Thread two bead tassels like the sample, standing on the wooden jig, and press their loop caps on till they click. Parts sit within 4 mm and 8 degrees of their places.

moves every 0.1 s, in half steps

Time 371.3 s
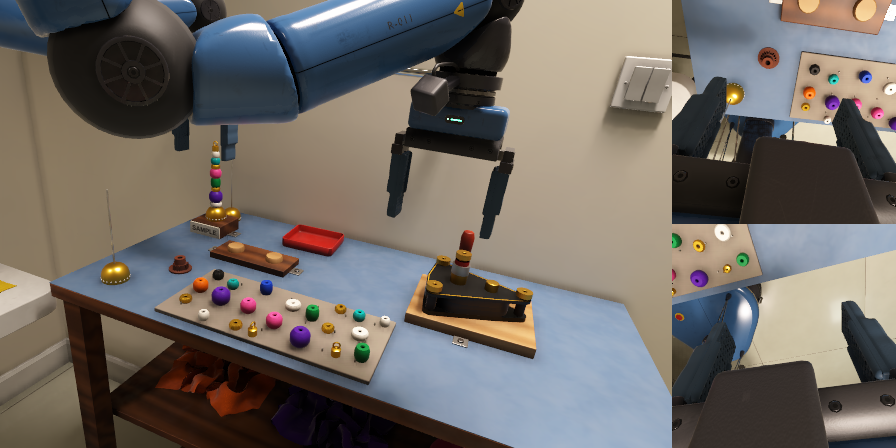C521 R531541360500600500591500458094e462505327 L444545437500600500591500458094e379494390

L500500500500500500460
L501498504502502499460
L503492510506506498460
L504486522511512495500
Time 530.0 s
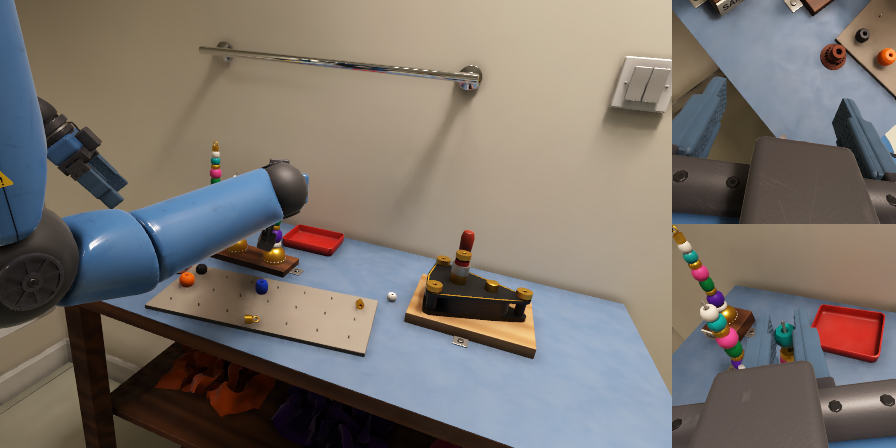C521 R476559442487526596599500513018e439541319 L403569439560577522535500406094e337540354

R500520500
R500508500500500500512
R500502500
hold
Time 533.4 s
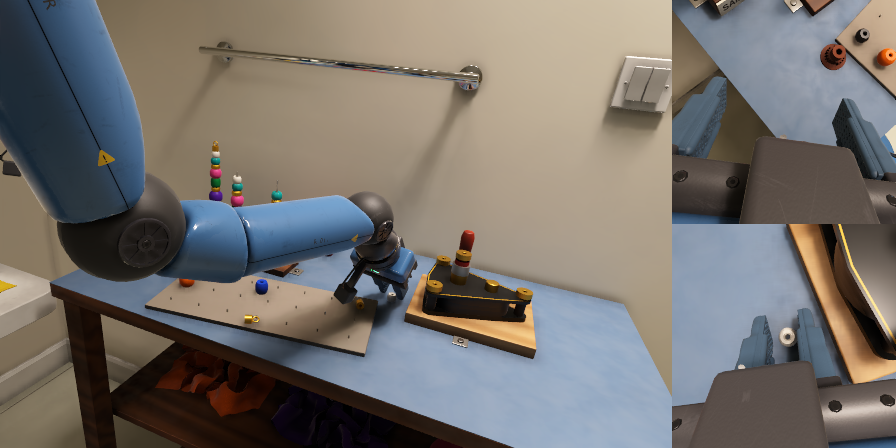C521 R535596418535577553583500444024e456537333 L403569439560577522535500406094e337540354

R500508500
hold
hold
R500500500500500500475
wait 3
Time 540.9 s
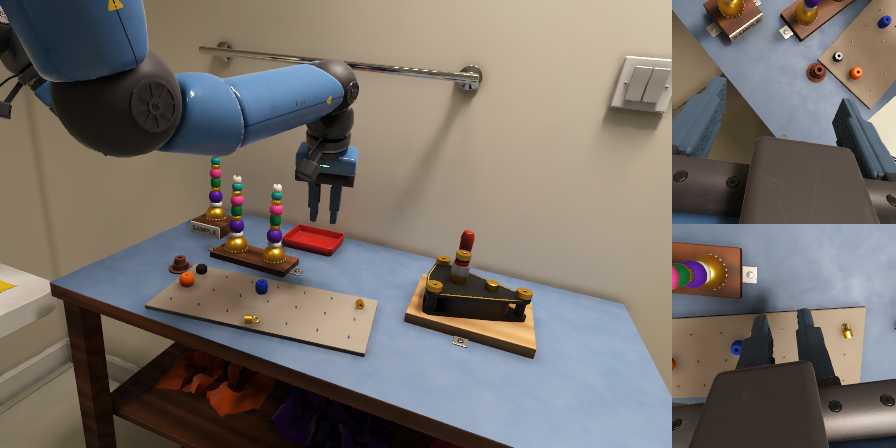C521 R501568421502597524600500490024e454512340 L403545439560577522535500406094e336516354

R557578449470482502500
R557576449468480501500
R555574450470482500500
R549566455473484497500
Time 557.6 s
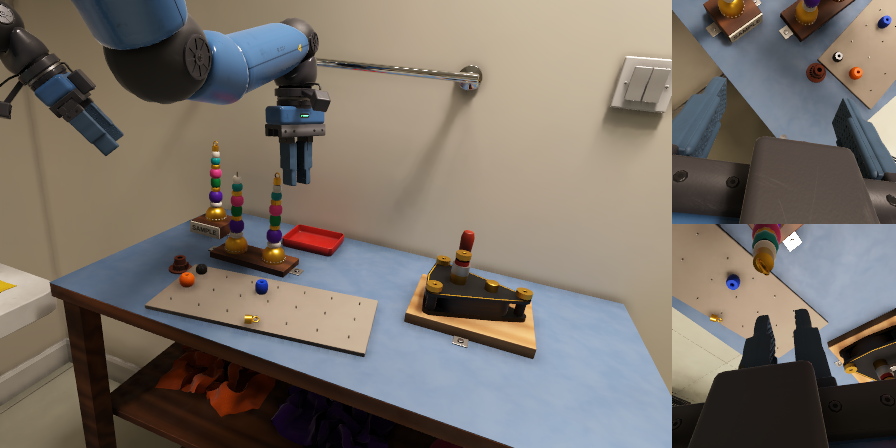C521 R487554430509599489577500564020e454503361 L403545439560577522535500406094e337516354

R517518473491534494500
R516518474491534494500
R512518476491534494500
R508518474490534497500
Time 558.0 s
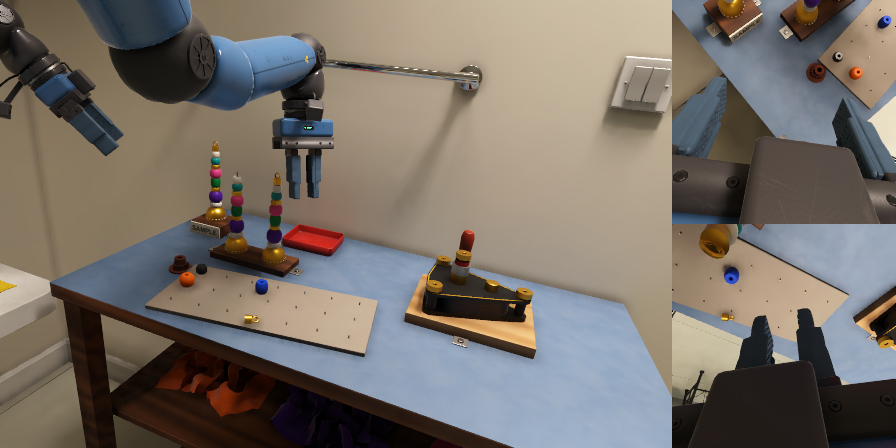C521 R490558424509598480591500541024e455502362 L403545439560577522535500406094e336516354

R506518474490534497500
R501518474490534497500
R500518476490534497500
R498518474489534498500
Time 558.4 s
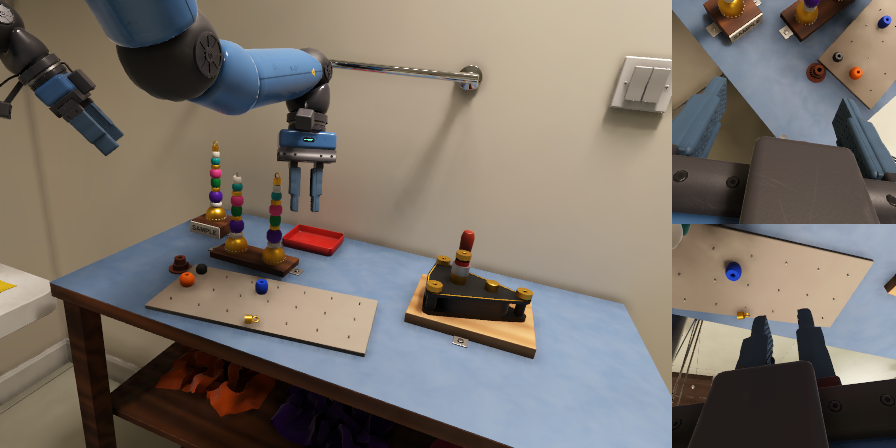C521 R491562419505596471599500516024e457502362 L403545439560577522535500406094e336516354

R497518475490534500500
R498518477490534500500
R498518477490534500500
R497518475491534501500
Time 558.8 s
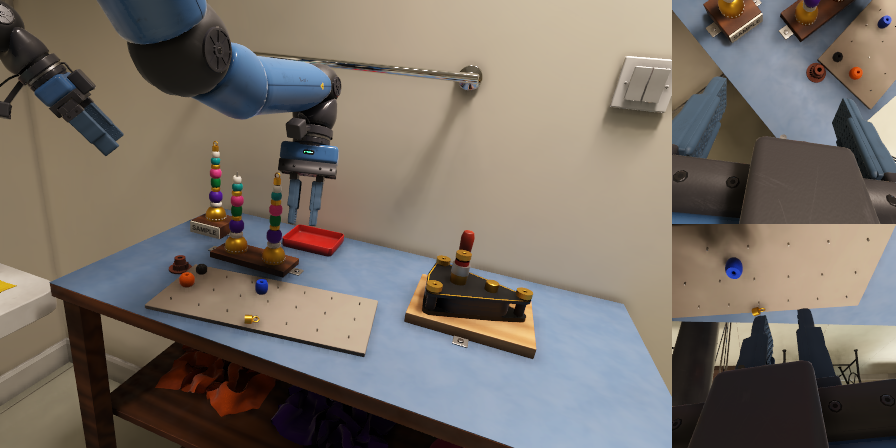C521 R490566413496593463599500490024e459500363 L403545439560577522535500406094e336516354

R497518475491534501500
R498518477490534503500
R498518477491534504500
R498518477491534504500
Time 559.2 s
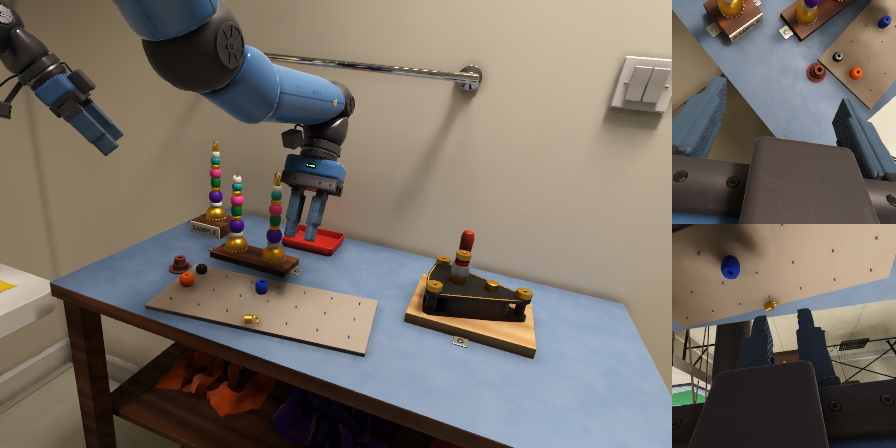C521 R490571408484590459593500464024e463499363 L403545439560577522535500406094e336516354

R498518477491534504500
R496518478491534504500
R495518476492534506500
R491518477492534506500
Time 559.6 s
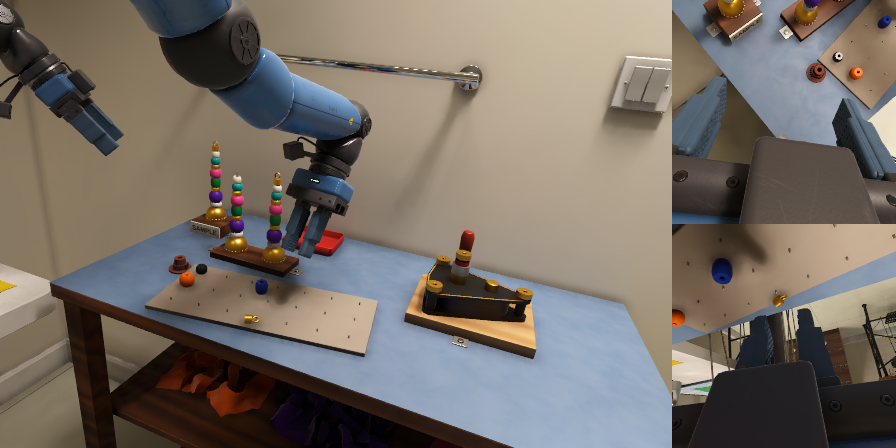C521 R489575403469586459580500440024e467498363 L403545439560577522535500406094e336516354

R488518477492534506500
R484518477493534508500
R481518477494534509500
R478518476496534508500
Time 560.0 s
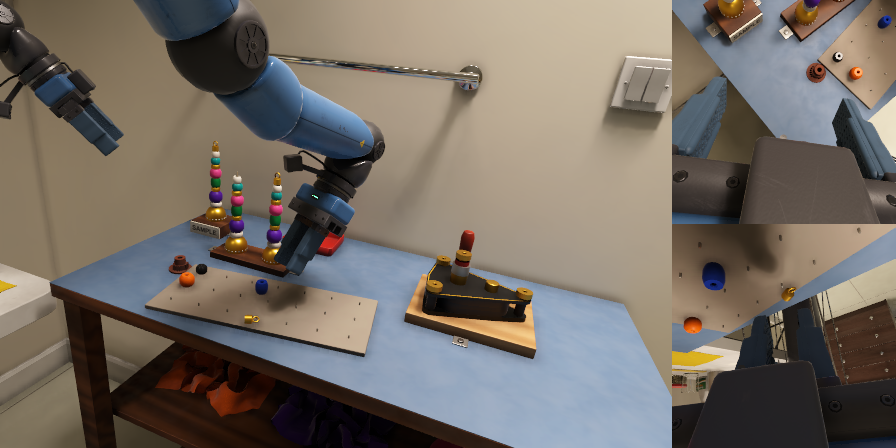C521 R486579398454581464562500421024e469499360 L403545439560577522535500406094e336516354

R475518476496534508500
R474518477494534509500
R469518478494534509500
R469518478497534510500
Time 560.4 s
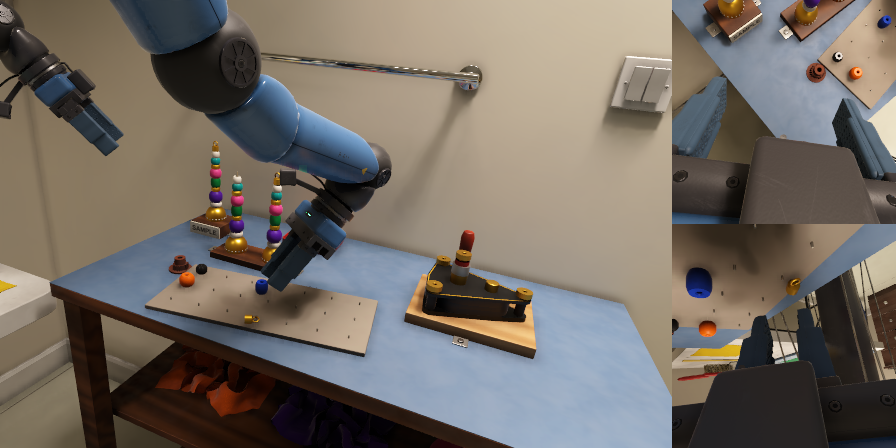C521 R480583393441577475539500408024e468503352 L403545439560577522535500406094e337516354

R469518478497534510500
R470518480497532510500
R473516480499530508500
R481512484499522506500
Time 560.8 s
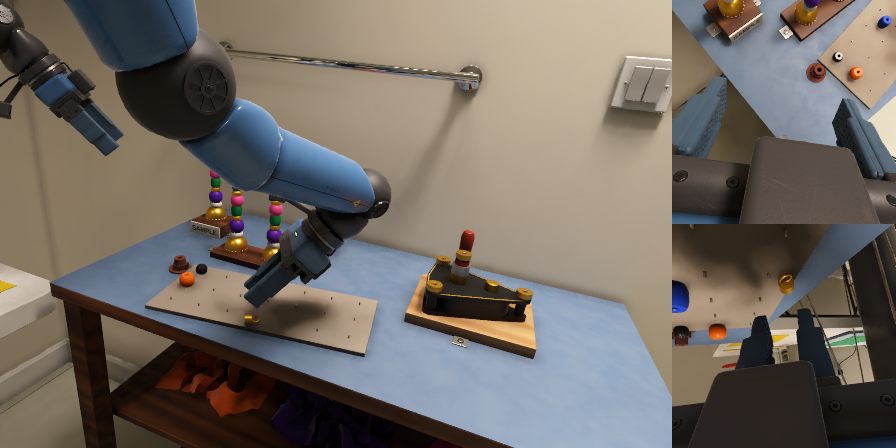C521 R473587388431572490515500401024e464508343 L403545439560577522535500406094e337516354

R489508491500512503500
R495502496500506503500
hold
R500500500
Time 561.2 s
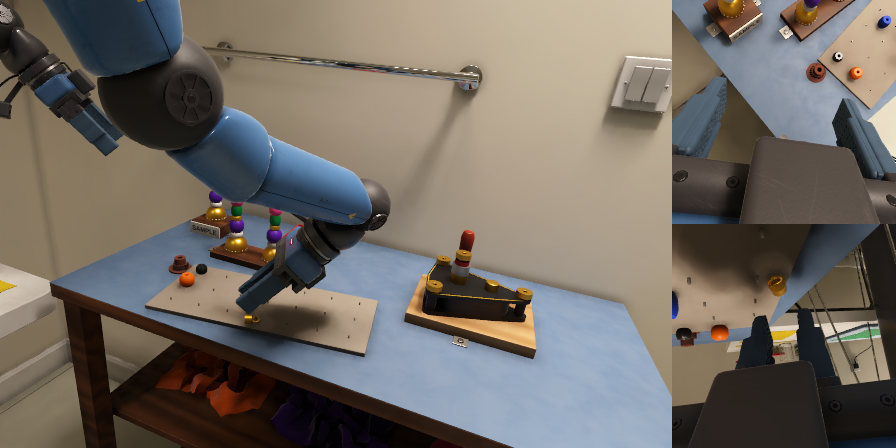C521 R472588387429570494509500400024e463510341 L403545439560577522535500406094e336516354

hold
R500502500
R500512500
R500522500
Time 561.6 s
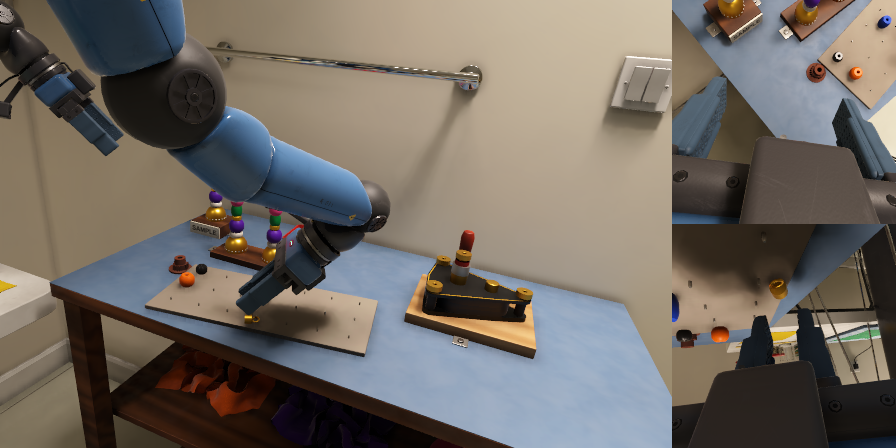C521 R471589387429570494509500400024e463509341 L403545439560577522535500406094e337516354

R500528500
R501528502
R501518502
R500508500
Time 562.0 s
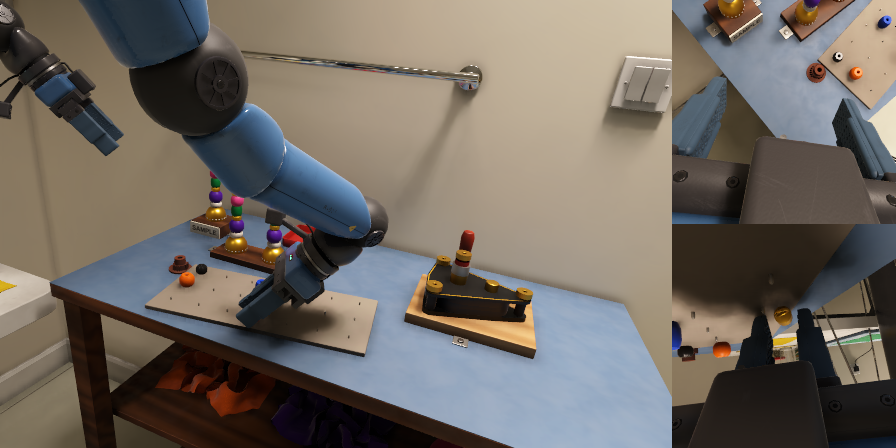C521 R472595387429570494509500400024e467507345 L403545439560577522535500406094e336516354

hold
hold
R500498500502500499476
hold
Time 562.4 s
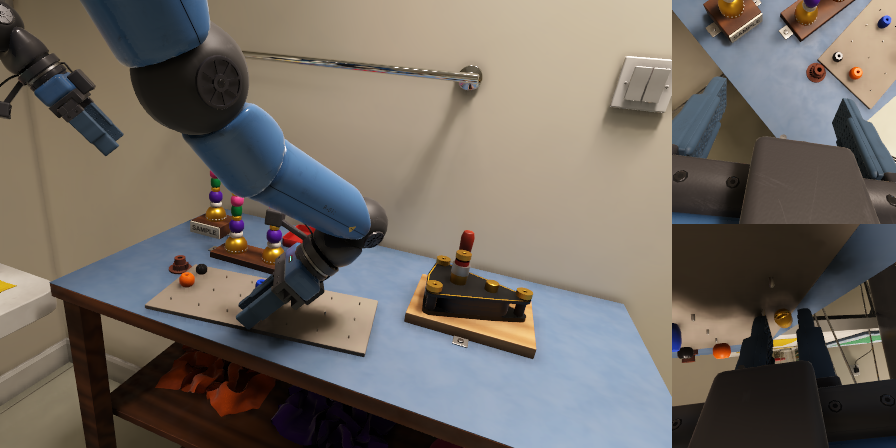C521 R472595387430571494509501400024e467507345 L403545439560577522535500406094e336516354

hold
hold
hold
hold
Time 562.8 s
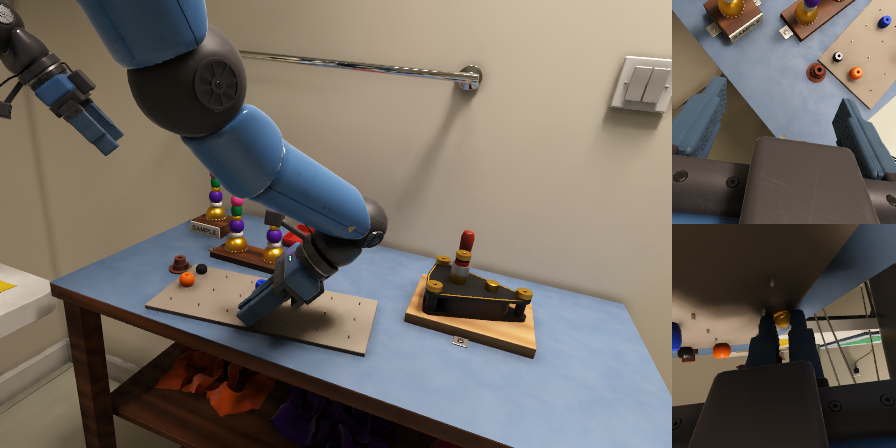C521 R472595387430571494509501400013e467507345 L403545439560577522535500406094e336516354

hold
hold
R500492500
R500482500499498498500
R498478504
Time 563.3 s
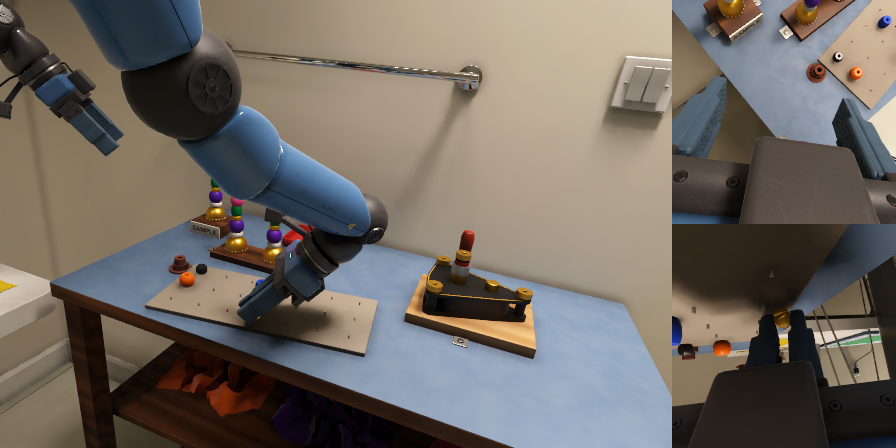C521 R472593387430571493510500400012e465508344 L403545439560577522535500406094e337516354

R496476508501496494500
R493470520501492484500
R490466530502488476500
R487466537506484474500
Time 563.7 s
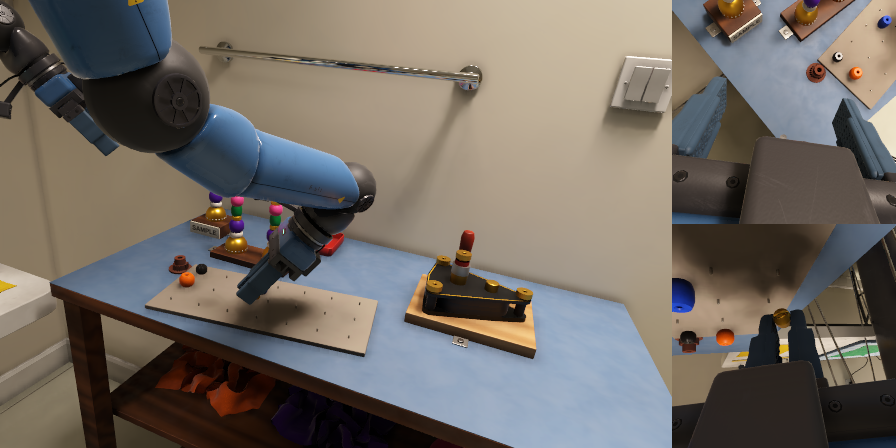C521 R470587391439579490515500401012e458511340 L403545439560577522535500406094e337516354

R487468539506482474500
R488472541506484471500
R488472541508484470500
R488472541509482471500
